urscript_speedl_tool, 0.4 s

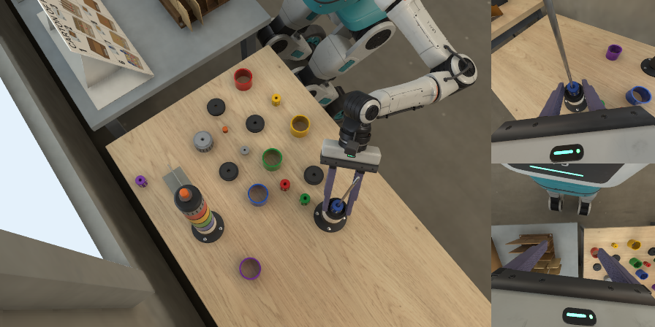R -18 834 840, 0 100 0, 41 0 -91, 128. L 183 1009 230, -14 71 -70, -98 0 19, 45. Base. Camera 1132, -4 94 33, 100 4 0

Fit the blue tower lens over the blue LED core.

speedl(in_tool([0.000, 0.000, 0.000, 0.00, 0.00, 0.00]), a=5) # right
rq_move(0) # right
speedl(in_tool([-0.020, 0.000, -0.035, 0.00, 0.00, 0.00]), a=5) # left
rq_move(163) # left
set_base([0.000, 0.000, 0.000])
